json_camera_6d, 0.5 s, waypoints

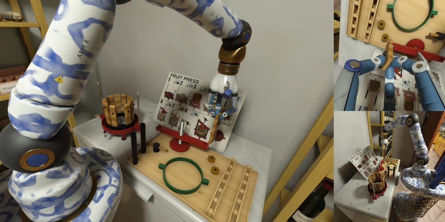R 178 12 545, -4 87 50, -72 -37 59, 8, tips 0 -16 146, 8 6 144, -8 6 144. Base. Camera 514, 5 -86 -50
{"arm": {"position": [0.178, 0.012, 0.545], "rotation": [-0.694, 0.334, -0.638, -0.719, -0.369, 0.589], "gripper": 0.008, "thumb": [0.000, -0.016, 0.146], "index": [0.008, 0.006, 0.144], "middle": [-0.008, 0.006, 0.144]}, "base": [0.000, 0.000, 0.000]}

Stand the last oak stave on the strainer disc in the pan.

{"arm": {"position": [0.042, -0.055, 0.567], "rotation": [-0.798, 0.261, -0.544, -0.602, -0.410, 0.685], "gripper": 0.000, "thumb": [0.000, -0.001, 0.139], "index": [-0.005, -0.003, 0.135], "middle": [0.004, -0.002, 0.136]}, "base": [0.000, 0.000, 0.000]}
